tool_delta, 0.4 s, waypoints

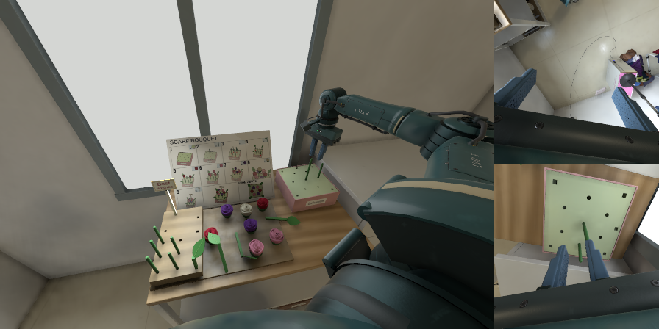R 265 371 555, 0 100 1, -59 -1 81, 26. L -413 236 -88, 1 100 0, -44 0 -90, 110. Base. Head -36 37. Camera 595, 0 60 80, 100 0 0

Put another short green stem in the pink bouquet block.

R648514504500501454500 L500500500 B500500500
